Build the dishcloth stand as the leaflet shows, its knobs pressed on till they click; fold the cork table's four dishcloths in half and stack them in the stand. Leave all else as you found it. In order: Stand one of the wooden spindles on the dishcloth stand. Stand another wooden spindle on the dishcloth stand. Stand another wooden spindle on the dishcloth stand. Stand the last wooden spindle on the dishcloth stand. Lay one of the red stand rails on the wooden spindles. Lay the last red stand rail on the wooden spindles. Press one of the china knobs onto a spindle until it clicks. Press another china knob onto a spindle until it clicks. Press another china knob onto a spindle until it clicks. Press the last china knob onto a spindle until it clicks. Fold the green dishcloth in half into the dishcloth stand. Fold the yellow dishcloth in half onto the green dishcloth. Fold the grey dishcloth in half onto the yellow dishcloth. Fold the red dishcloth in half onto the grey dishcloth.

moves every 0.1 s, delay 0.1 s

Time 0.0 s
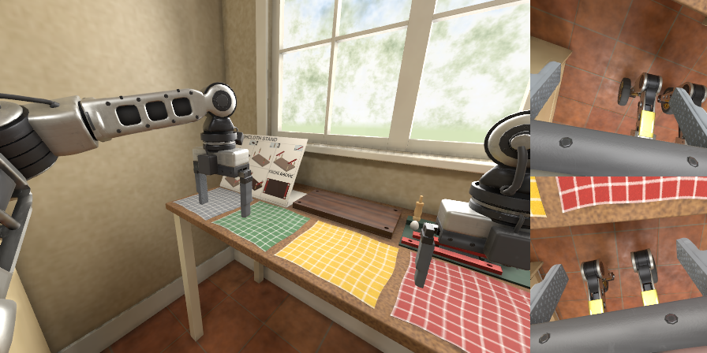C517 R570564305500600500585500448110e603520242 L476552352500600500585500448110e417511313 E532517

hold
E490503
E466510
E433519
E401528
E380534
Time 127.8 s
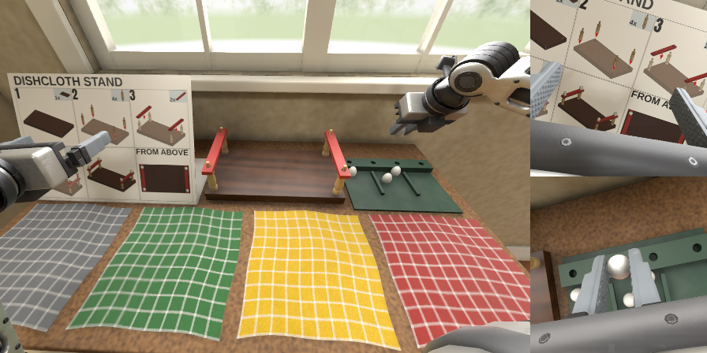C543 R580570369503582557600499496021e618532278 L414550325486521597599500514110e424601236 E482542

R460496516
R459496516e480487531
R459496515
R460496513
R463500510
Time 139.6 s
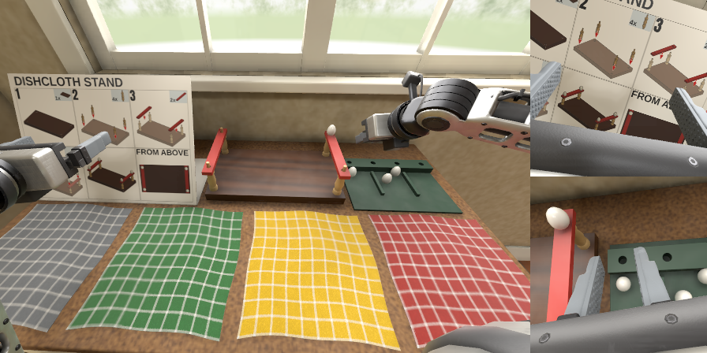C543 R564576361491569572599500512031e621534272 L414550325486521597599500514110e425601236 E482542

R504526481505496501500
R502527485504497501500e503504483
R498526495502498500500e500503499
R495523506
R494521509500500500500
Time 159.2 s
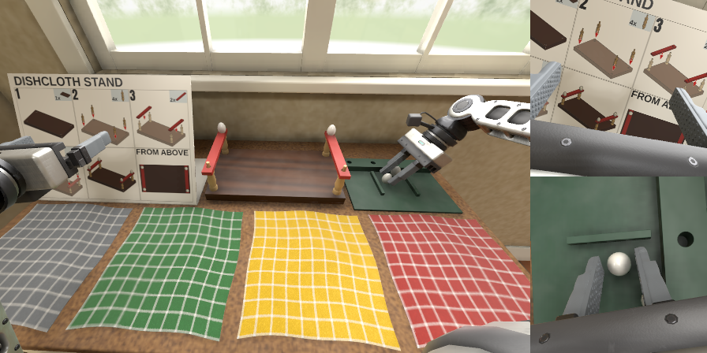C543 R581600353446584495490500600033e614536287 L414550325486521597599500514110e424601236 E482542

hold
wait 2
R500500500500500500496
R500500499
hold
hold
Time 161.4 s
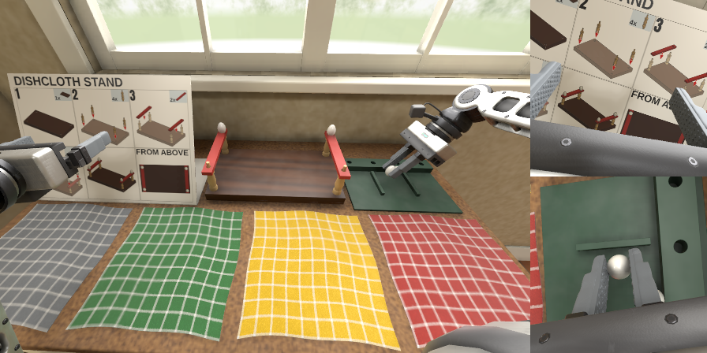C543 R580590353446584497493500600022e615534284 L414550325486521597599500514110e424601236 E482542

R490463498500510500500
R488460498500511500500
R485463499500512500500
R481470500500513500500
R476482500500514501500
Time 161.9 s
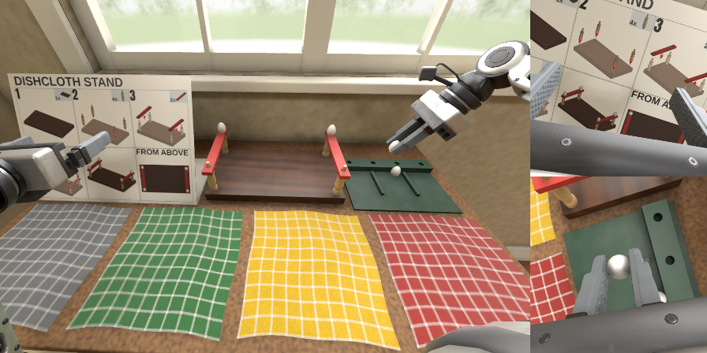C543 R573571353447584509515499599022e618532278 L414550325486521597599500514110e424601236 E482542

R471492501500515501500
R469497501500516501500
R469498501500516500500
R470498501500516500500
R470497502500516501500
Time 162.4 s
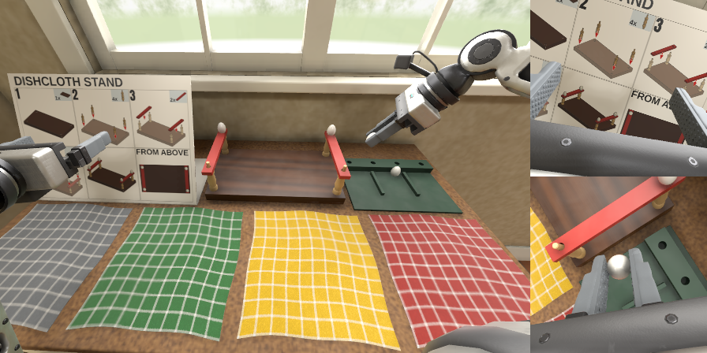C543 R556568353452584524544499590022e618532278 L414550325486521597599500514110e424601236 E482542

R470497501500516501500
R470497501500516500500
R469498500500516500500e492492515 Le500500500
R467498499500515501500
R466499497500515501500
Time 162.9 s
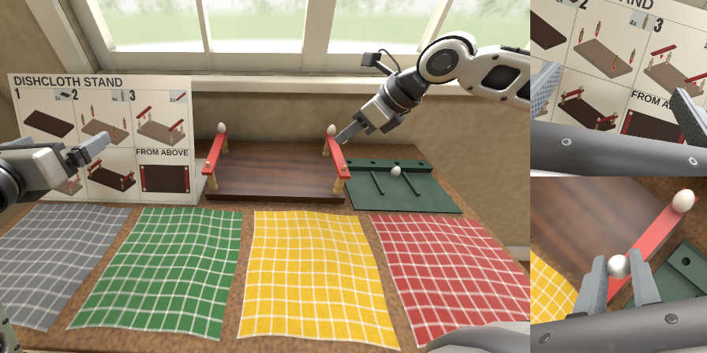C543 R539566353461584538568499573022e614529285 L414550325486521597599500514110e424601236 E482542

R464501495499516500500
R462501495500516500500
R462501495500516500500
R463501494500516501500
R463500494500516501500
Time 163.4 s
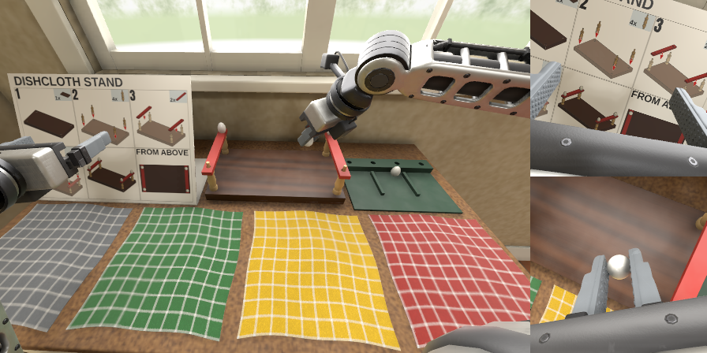C543 R520567351472584547586499552022e605526298 L414550325486521597599500514110e424601236 E482542

R463501494500516500500e460486529
R463501494500516500500
R463500494500516500500
R463500494500516501500
R462501494500516501500
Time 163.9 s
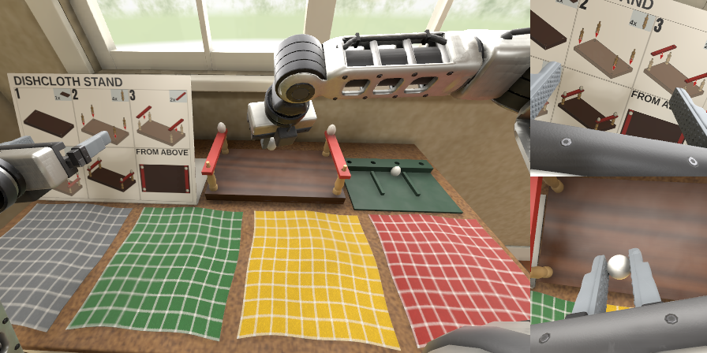C543 R497567347489584554598500521022e576519315 L414550325486521597599500514110e424601236 E482542

R462501493500515500500
R461502493500512500500e447494508
R460502494500509500500e451496504
R462501495500506500500e454498500
R466502496500504501500
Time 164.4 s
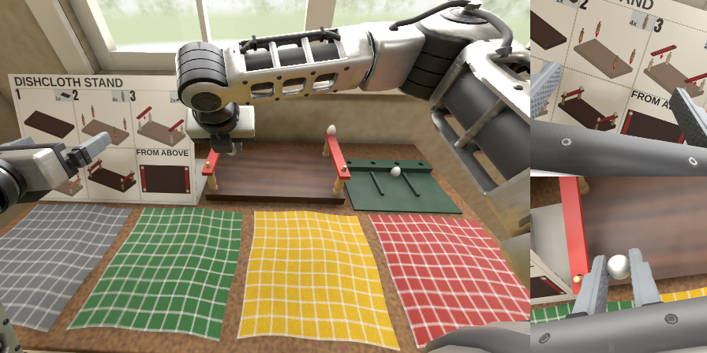C543 R476568344501584555600499499022e547517319 L414550325486521597599500514110e424601236 E482542

R473503498500503501500
R480506499
R487508500
R493508501500500500500
R497505501
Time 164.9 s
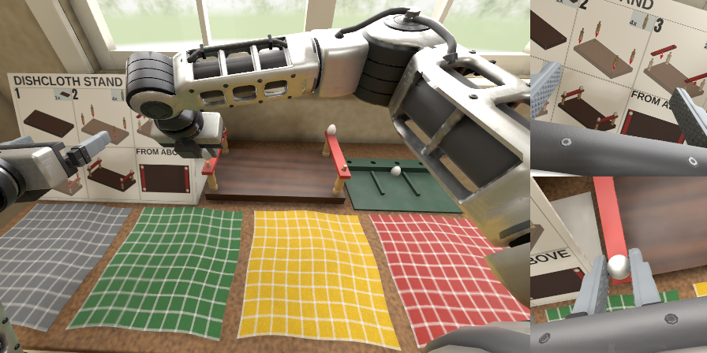C543 R466571343502584554600500496022e537518318 L414550325486521597599500514110e424601236 E482542

hold
hold
R500501500
R499502500
R499503500
R500503500
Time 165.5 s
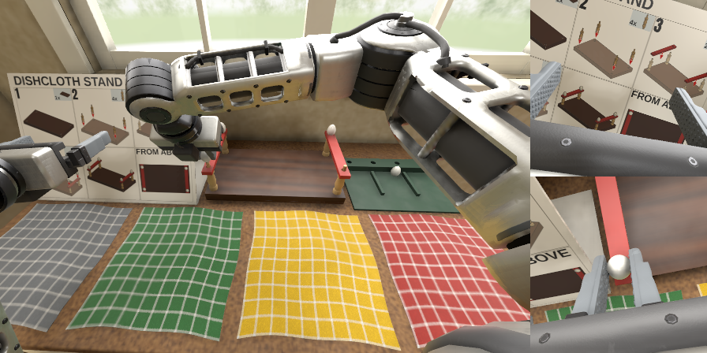C543 R465572343502584554600500496022e536519318 L414550325486521597599500514110e424601236 E482542

R500503500
R500503500
R500502500
R500502500
hold
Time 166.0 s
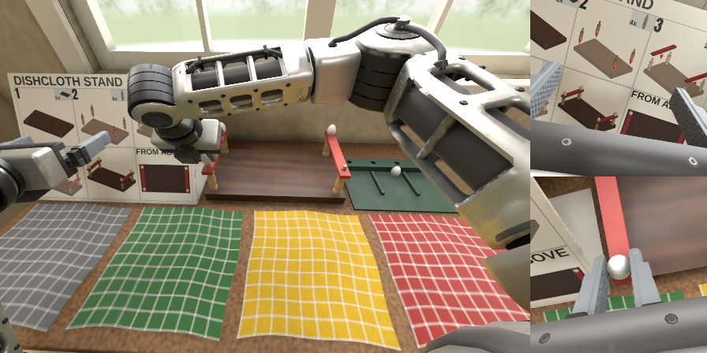C543 R465574343502584554600500496022e536520318 L414550325486521597599500514110e424601236 E482542

hold
hold
R500501500
R500502500
R500504500
R500504500
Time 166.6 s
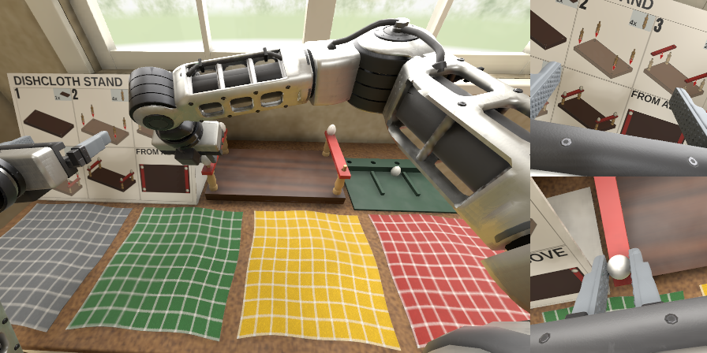C543 R465575343502584554600500496022e536521318 L414550325486521597599500514110e424601236 E482542

R500504500
R500504500
R500504500
R500504500
R500504500
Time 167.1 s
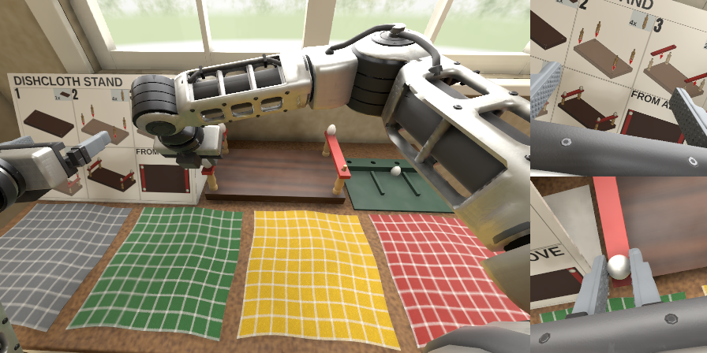C543 R465577343502584555600500496022e536522319 L414550325486521597599500514110e424601236 E482542

R500505500
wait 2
R501506500
R501508500
R500509500
hold
R501509500
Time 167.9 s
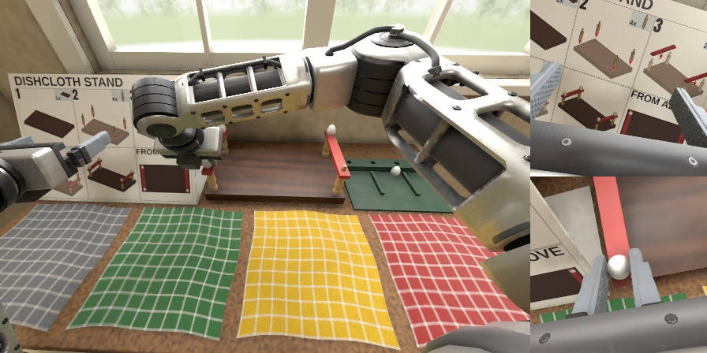C542 R465577343502583555600500496022e535522319 L414550325486521597599500514110e424601236 E482542

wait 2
R500507500
R500506500
R500504500
R500502500
R500500500
R500499500
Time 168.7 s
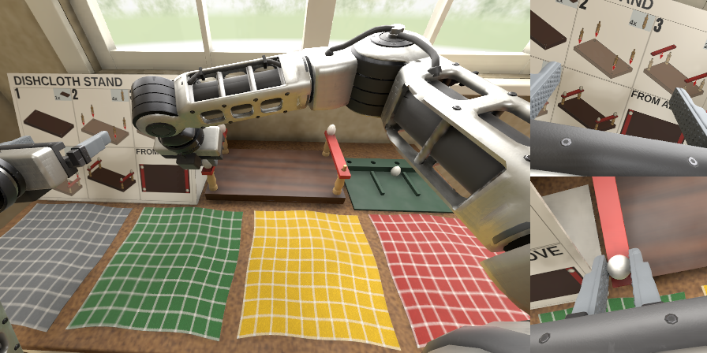C543 R465577343502584555600500496022e536522319 L414550325486521597599500514110e424601236 E482542

R500498500
R500497500
hold
hold
hold
R500501501
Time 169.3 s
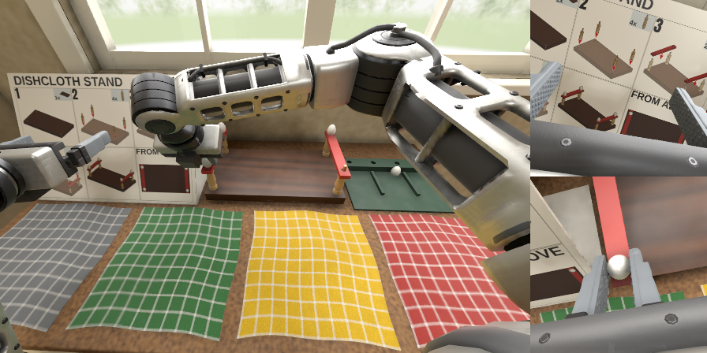C543 R466576343502584554600500496022e536522319 L414550325486521597599500514110e424601236 E482542

R500502500
R500503500e497497499
R500503500e497497499
Re499500500
hold
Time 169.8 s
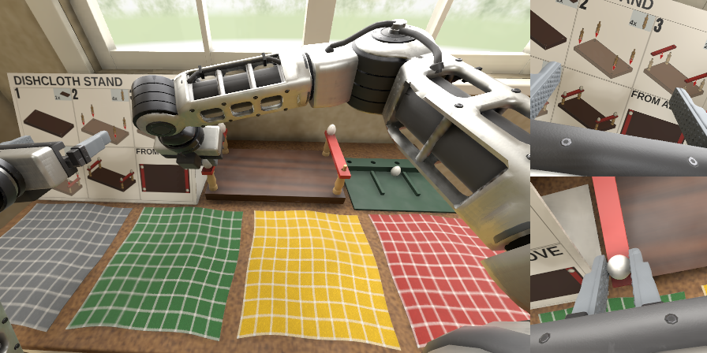C543 R465577343502584554600500496022e535521319 L414550325486521597599500514110e424601236 E482542

hold
hold
R500501500500500500510
R500500500500500500508
hold
hold
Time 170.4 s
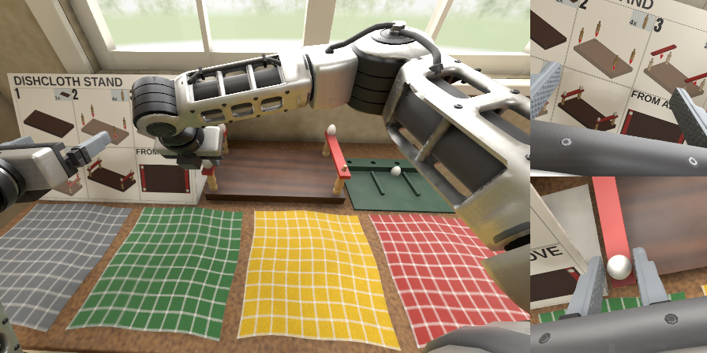C543 R465577343502584554600500496030e536521319 L414550325486521597599500514110e424601236 E482542

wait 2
R500495497
R500490494
R499484490
R499482487
R499484489
